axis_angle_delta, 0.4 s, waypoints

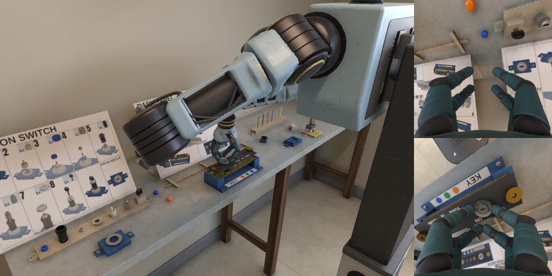R 445 -9 903, 5 -3 -100, 47 88 0, 25, tips 19 -20 130, 19 20 130, -19 6 126, -19 -6 126. L 541 240 951, 52 -14 -84, 26 96 0, 31, tips 18 24 131, 19 -24 131, -19 -24 131, -19 24 131. Base. Camera -204 710 1454, 65 -63 -44, -69 -72 1

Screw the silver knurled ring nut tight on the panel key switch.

right position: -1.2 -0.8 -0.1; rotation: -0.01 -0.01 -1.00 50.7; gripper: 1.0; thumb: 0.0 1.8 -0.6; index: 0.0 -2.8 -1.3; middle: 0.0 -1.2 -0.6; ring: 0.0 1.2 -0.6
left position: 0.0 0.1 0.0; rotation: 0.38 -0.18 -0.91 0.3; gripper: 3.1; thumb: 0.0 0.0 0.0; index: 0.0 0.0 0.0; middle: 0.0 0.1 0.0; ring: 0.0 0.0 0.0
base: 0.0 0.0 0.0
